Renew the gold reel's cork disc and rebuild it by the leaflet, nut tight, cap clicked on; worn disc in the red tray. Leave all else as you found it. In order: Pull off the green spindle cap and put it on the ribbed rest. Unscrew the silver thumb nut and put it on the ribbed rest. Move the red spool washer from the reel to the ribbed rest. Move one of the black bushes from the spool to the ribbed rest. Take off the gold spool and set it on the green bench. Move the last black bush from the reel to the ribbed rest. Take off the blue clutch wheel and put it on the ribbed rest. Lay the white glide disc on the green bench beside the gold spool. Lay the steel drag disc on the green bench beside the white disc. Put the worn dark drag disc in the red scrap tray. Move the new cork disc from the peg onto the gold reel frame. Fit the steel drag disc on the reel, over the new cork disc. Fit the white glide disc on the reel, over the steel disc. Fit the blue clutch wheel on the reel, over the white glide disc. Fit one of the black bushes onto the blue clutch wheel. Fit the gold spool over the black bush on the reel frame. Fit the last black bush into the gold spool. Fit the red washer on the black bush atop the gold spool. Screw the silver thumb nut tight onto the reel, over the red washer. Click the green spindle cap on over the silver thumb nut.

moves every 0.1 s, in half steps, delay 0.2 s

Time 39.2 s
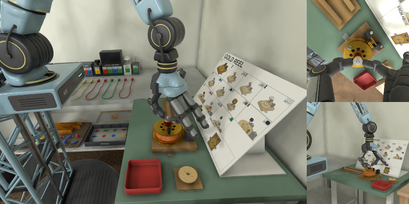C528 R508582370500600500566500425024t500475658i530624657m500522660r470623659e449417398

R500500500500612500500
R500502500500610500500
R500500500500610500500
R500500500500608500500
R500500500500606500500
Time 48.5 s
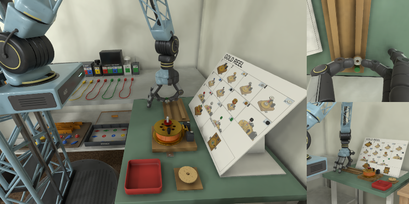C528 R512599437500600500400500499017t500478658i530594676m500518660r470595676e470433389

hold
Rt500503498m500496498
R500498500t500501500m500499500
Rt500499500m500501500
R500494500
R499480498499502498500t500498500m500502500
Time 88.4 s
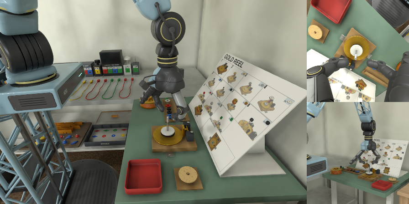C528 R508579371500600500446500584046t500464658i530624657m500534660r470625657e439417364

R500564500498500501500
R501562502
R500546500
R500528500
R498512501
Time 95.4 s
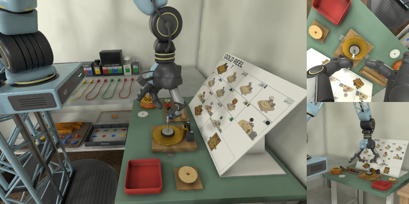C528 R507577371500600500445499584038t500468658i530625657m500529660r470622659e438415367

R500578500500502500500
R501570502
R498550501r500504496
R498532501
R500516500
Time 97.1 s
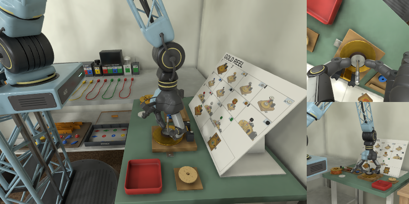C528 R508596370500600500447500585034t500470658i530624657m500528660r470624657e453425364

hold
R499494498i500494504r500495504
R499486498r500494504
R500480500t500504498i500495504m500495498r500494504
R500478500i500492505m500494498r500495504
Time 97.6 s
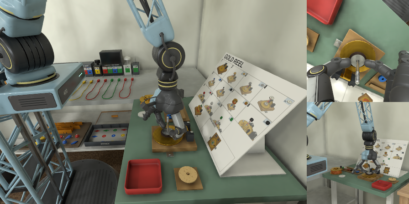C528 R508595370500600500448500585034t500470658i530616664m500527659r470616664e452425364

R500472500t500505498i500492505m500493498r500493504
R500462500i500494504m500492498r500493504
R500450500t500506498i500493504m500491497r500496503
R500440500i500492504r500493504
R499436503
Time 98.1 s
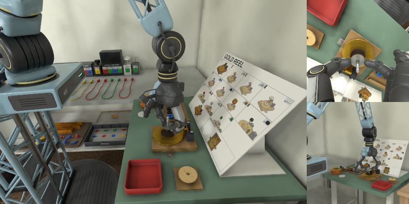C528 R508588370500600500448500585034t500470658i530607670m500527660r470606671e447421365

R499440503500498500500i500494503m500490496r500498501
R495456507500492500500i500495502r500498501
R487474515500484500500i500496502r500497501
R473498531500474500500r500497501
R461516548500466500500r500497501
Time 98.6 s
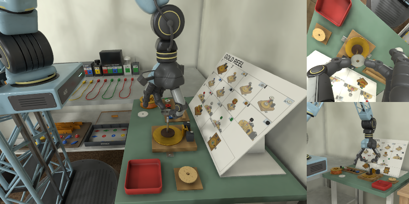C528 R507574372500600500443500582033t500470658i530596675m500527660r470600674e435414368

R454530556500462500500r500497501
R452536561500462500500
R448540563500462500500
R448542563500462500500
R449544560501462502500
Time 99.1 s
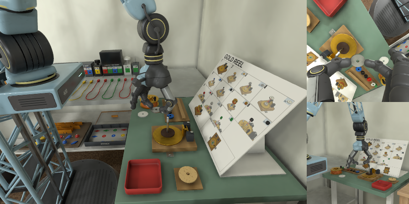C528 R496581385501600500420501560033t500470658i530595676m500527660r470596676e436413371

R453548558501462502500
R456556552500462500500
R462564545500464500500
R475564530500470500500
R485558516500476500500
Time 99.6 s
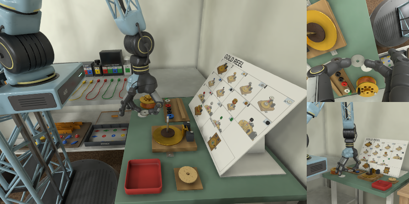C528 R485592398501600500406501533033t500470658i530595676m500527660r470596676e443416376

R495542507500486500500
R499526503
R502514499
hold
R500502500
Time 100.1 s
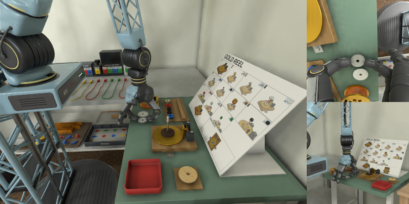C528 R482604401500600500402500519033t500470658i530595676m500527660r470596676e457423385

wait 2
Rt500505498m500493498r500499500
Rt500502499m500498499
R500498500t500499500m500501500r500501500
R500496500r500501500
R500480500500502500500t500498500m500501500
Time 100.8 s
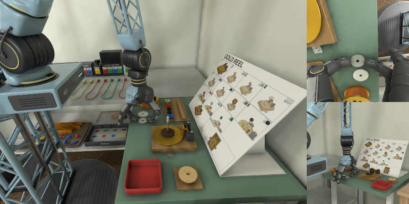C528 R482604401500600500402500519034t500470658i530595676m500527660r470595676e457423385

R499462498500508500500i500508496m500501500r500508496e458474483
R501434497500518500500t500496500i500519490m500505500r500517490e430456483
R503414496500526500500t500494500i500520488m500507500e410448484
R513410485500532500500i500517489m500506500r500516489e407452478
R524422471503534501500i500511491r500513491e422466480
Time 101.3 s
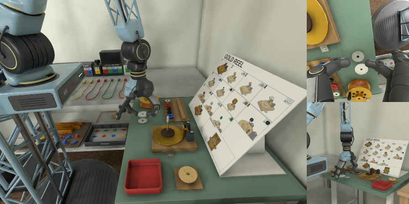C528 R482592401500600499405501530041t500467658i530612668m500531660r470609669e444415382

R536442456503536501500i500511491r500510492e447480479
R545458447500538500500r500507494e473492480
R554474436500538500500r500504497e495502476
R558484432500538500500
R559488429500538500500
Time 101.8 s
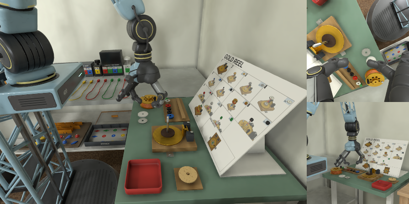C528 R492578390500600500419500559048t500463658i530624658m500534660r470623658e432410377

R557490430500538500500
R553496434500536500500
R545506442500532500500
R534520459497526499500
R520532477497518499500
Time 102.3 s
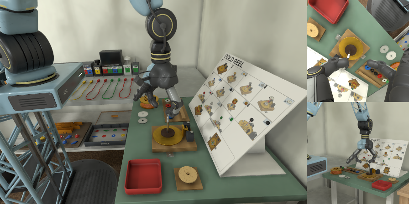C528 R505577373500600501442499581048t500463658i530624658m500534660r470625657e437414370

R507550492
R502566499499502498500
R500570500
R499564503500500500500
R498544501
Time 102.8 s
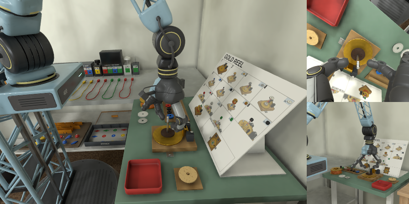C528 R508588370500600500449500586048t500463658i530624658m500534660r470625657e446420368

R500528500
R500512500
R498506501
hold
hold
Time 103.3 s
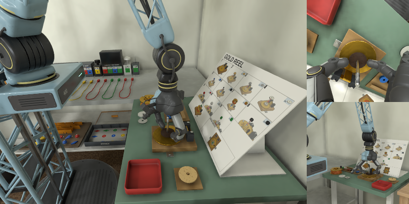C528 R508597370500600500449500586048t500463658i530624658m500534660r470625657e454425366

R500500500
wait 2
R500500500500498500500t500503500m500496500
R500500500500496500500t500504500m500495500
Rm500495500
Rt500500499m500498499
Rt500502499i500498502m500495498r500497502
Ri500495504r500495504
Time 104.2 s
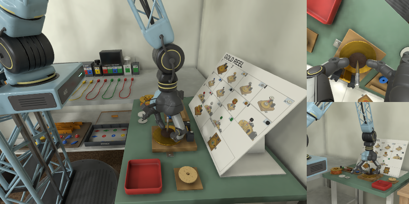C528 R508597370500600500447500585044t500465659i530624658m500533661r470625657e454425366

Rt500502499i500494505r500493506
R500500500i500495504r500492506
R500492500i500494504r500492506
R500484500i500494504
R500480500t500503499i500494505m500496499r500494504
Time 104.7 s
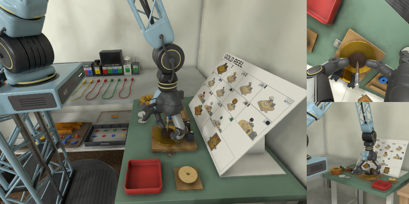C528 R508597370500600500447500585043t500465658i530618662m500531659r470616664e454425366

R500478500i500492505m500495499r500493505
R500468500t500504498i500492505m500494498r500492505
R500456500t500505498i500496503m500493497r500492505
R500444500i500494504m500492497r500494504
R499436498t500507498i500494504m500490497r500494503
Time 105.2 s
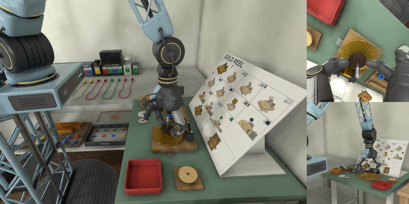C528 R508590370500600500447500585043t500465658i530607670m500531660r470606670e448421367

R500436500i500498501r500495502
R496442497i500499500r500497501
R492462484500496500500i500499500r500496502
R483482464500492500500
R469508437501488502500i500496502r500496502
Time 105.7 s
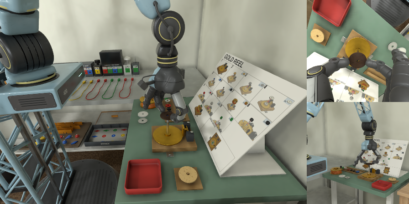C528 R508575370500600500447500585043t500465658i530603673m500531660r470599674e436414369

R459524415500486500500i500495502
R451536404500486500500
R448538401500486500500i500496502
R449540400500484500500
R450542402498484501500i500497501
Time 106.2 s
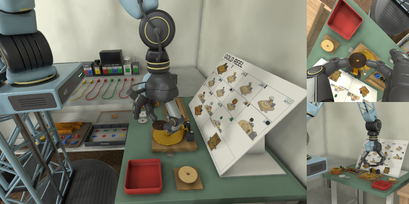C528 R500578354500600500439500579043t500465658i530598675m500531660r470595676e433415361

R457546416498486501500
R465546432498488501500
R479540457498490501500
R490530478
R497516495499498498500
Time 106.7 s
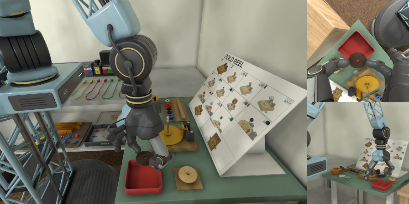C528 R489589332500600500429500570043t500465658i530594676m500531660r470595676e431421345

R499508498
hold
hold
R501500502
hold
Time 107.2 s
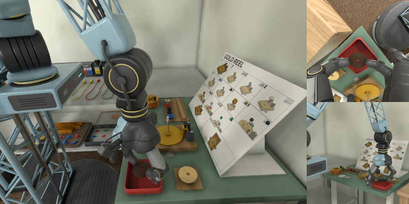C528 R487594329500600500427500569043t500465658i530594676m500531660r470595676e432423342

hold
R501510502
R502518504498502501500
R504524505
R504520503500502500500
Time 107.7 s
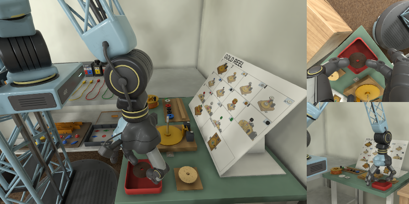C528 R487596329500600500427500569043t500465658i530594676m500531660r470595676e434424342

R500516500
R499512498
R501508502
hold
hold
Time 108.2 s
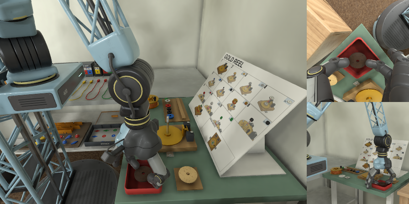C528 R488600329500600500428500570043t500465658i530594676m500531660r470595676e437427341

R500500500
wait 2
Rt500503499m500495498
R500498500t500501500m500499500
Rt500499500m500501500
R500494500
R500478500t500498500m500502500
R507460501500496500500t500497500i500512494m500503500r500511494
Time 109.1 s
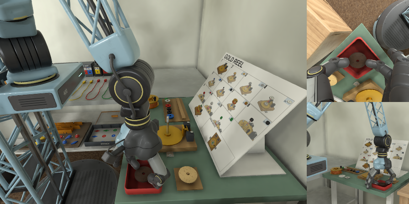C528 R488600330500600500428500570043t500465658i530594676m500531660r470595676e437427341

R532450498500490500500t500498500i500520489r500518490e482482513
R563454496501482502500t500499500i500520489r500520488e498496505
R595468494501478502500i500519487r500518488
R608484494500478500500i500513490r500513490
R604502494500480500500r500509493
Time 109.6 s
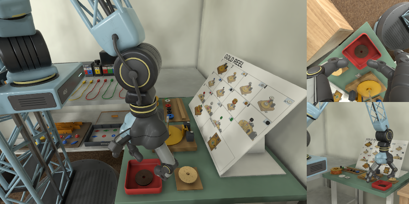C528 R496590329500600500422500563048t500463658i530613666m500534660r470612667e435425342

R589514495499482498500i500505496r500505496
R558522496499486498500
R530522499499490498500i500501499r500501499
R511516499
R503508501
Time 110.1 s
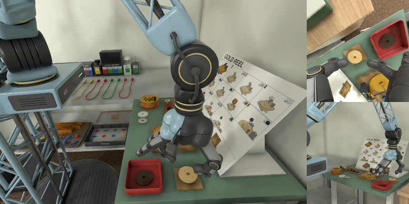C528 R518592328499600500413499550048t500463658i530625657m500534660r470624657e445434337

R500502500i500503497
Rr500502498
hold
hold
Rr500503497
Ri500504496
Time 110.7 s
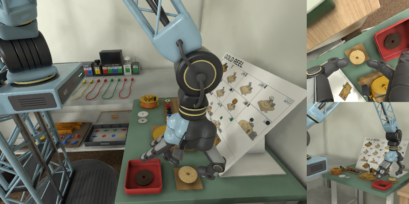C528 R518593328500600500413500549048t500463658i530622659m500534660r470623659e446434337

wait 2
R501516502500504500500i500503497
R504530505500506500500
R504534505500506500500
R504526503500504500500t500501500i500503497m500499500r500502498
R500514500500504500500t500505500m500495500
R500508500500504500500
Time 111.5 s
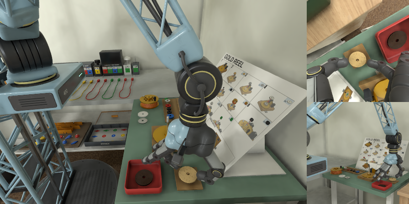C528 R519599328500600500415500552048t500463658i530621660m500534660r470622659e450438337

Rm500495500
Rt500498500m500498499
Rt500500499i500502498m500495498r500501499
Rt500502499i500498501m500493497r500497502
Ri500497502m500496499r500496503
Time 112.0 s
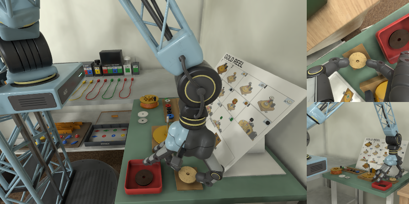C528 R519600328500600500416500554043t500465658i530621661m500531660r470621660e451438337

R500500500t500503499i500498502m500495499r500497502
R500492500t500504498i500499500r500499501
R500484500i500499500m500494498r500499500
R500478500t500505498i500499501m500493498r500499500
R500478500i500499500m500492497r500498501
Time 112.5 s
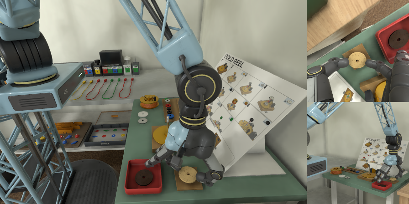C528 R519599328500600500416500554043t500465658i530611668m500530660r470613667e450437337

R500468500500502500500i500501500r500492505
R501454502500506500500
R499428507500512500500i500501499r500492505
R496410515500516500500i500499501r500494503
R490410538500522500500i500496502r500495502
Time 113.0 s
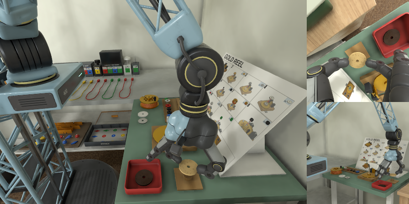C528 R519591328500600500417500556043t500465658i530608670m500530660r470605671e446434339

R483426566500524500500
R477454591500526500500i500498501r500495502
R473478604501526502500i500496502r500495502
R472494611503526501500i500495502
R472500611503524501500
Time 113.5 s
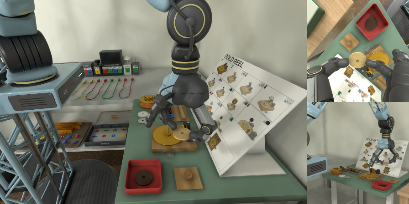C528 R514573346500600499432501573043t500465658i530605672m500530660r470597675e436419356

R474504602502522499500i500496502
R477510585501520502500i500495502
R485516556501514502500
R492518530501508502500
R496514511502504499500
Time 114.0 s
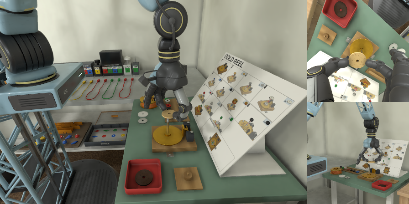C528 R509574368500600499446501584043t500465658i530597675m500530660r470595676e436414367

R500510504
hold
hold
hold
hold
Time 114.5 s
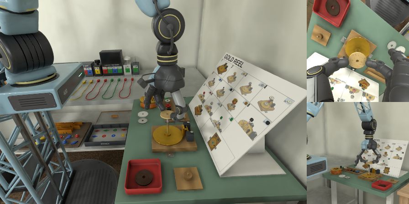C528 R508577370500600500449500586043t500465658i530595676m500530660r470595676e438415369

R500504500
R500508500
R500508500
R501506502
R501506502
R500506500
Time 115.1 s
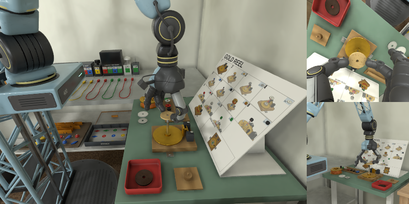C528 R508578370500600500448500586043t500465658i530595676m500530660r470595676e439416368

hold
hold
hold
R500508500
R500518500
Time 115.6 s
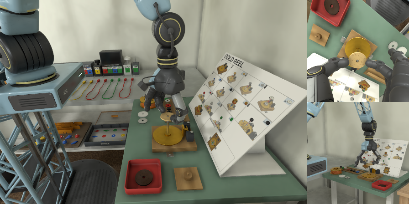C528 R508579371500600500448500586043t500465658i530595676m500530660r470595676e440416368

R500538500
R500554500
R500562500
R500562500
R498548501
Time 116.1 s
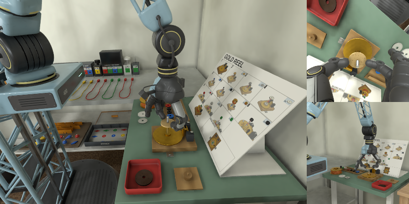C528 R508589370500600500449500586043t500465658i530595676m500530660r470595676e447421366

R500532500
R500516500
R500508500
hold
hold
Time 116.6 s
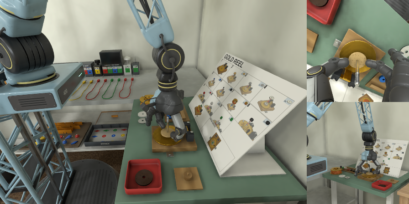C528 R508597371500600500448500586043t500464658i530595676m500530660r470595676e454425365

Rt500503499m500496499
R500500500t500501500m500499500
R500498500t500499501m500501500
R500496500t500499502
R498480501
R498462501t500499500i500512494m500503500r500512494
R500438500t500500499i500520489m500503500r500517491
R500426500t500500498i500520488r500517490
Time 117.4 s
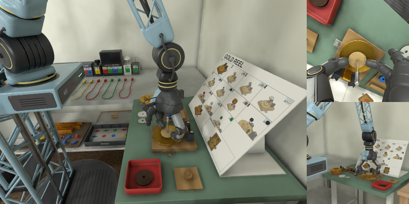C528 R508594371500600500449500586045t500463660i530595676m500531660r470595676e450423366

R498420501500496500500i500517488r500516489
R495426504500488500500t500501499i500513490m500498500r500516488
R486446518501476502500t500504500m500496500r500512491
R476468529501468502500t500504500i500505496
R465496543501464502500m500497500
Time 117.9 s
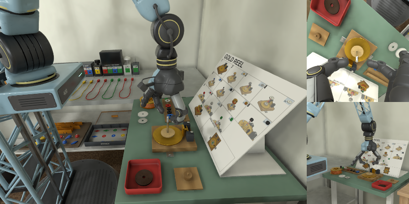C528 R507576371501600500444501583046t500464658i530622659m500533660r470621660e436414368

R460516551500462500500m500499500
R452536557500462500500t500503499i500499501m500497499r500498502
R449542560500462500500t500501500i500500499m500499500r500499500
R447546561500464500500
R449546560500464500500r500501499
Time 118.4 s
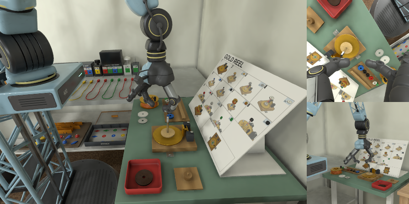C528 R497578383500600500420500560038t500468658i530624657m500529660r470624657e435413371

R450548558501462502500i500505496m500501500r500505496
R454548556501462502500i500505496r500505496
R462548545500468500500
R472544534500474500500
R483534519500482500500
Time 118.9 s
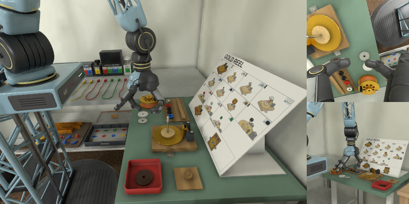C528 R486589396500600500406500534038t500468658i530623659m500529660r470624657e441415376

R493524508500490500500
R497514504500494500500
R498508501
R500504500
hold
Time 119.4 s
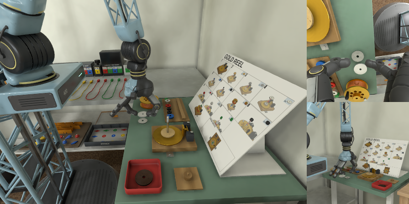C528 R482597401500600500402500520038t500468658i530625657m500530660r470623658e449419381

hold
hold
R500516500
R500532500
R502536499
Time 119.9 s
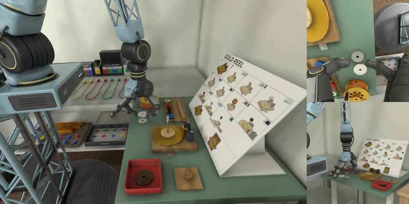C528 R482598401500600500402500519038t500468658i530625657m500530660r470623658e450419381

R502526499t500502500m500499500
R499514498500502500500t500505500m500495500
R500508500500504500500
Rt500504500m500495500
Rt500500499i500499501m500498500r500501499
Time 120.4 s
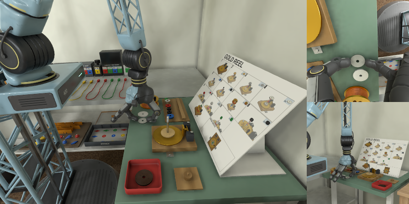C528 R482604401500600500402500520034t500470658i530625657m500528660r470623658e457423385

R500502500t500502498i500497503m500495498r500499501
Ri500494506r500495504
Ri500493506r500495504
R500500500i500494505r500495504
R500494500t500503498i500496503r500494505
R500486500t500505498i500497502m500494498r500492506
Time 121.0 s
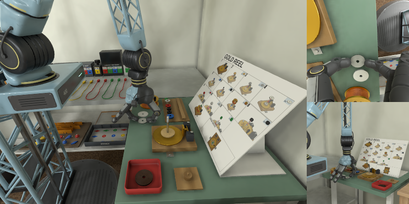C528 R482604401500600500402500521034t500470658i530620662m500527659r470619662e457423385

R500480500i500497502m500493498
R500478500t500505498i500498501m500492497r500496503
R502470499500504500500t500506498i500499500m500491497r500495503e469482491
R503462496500510500500e460476486
R508446489500520500500i500502499r500497502
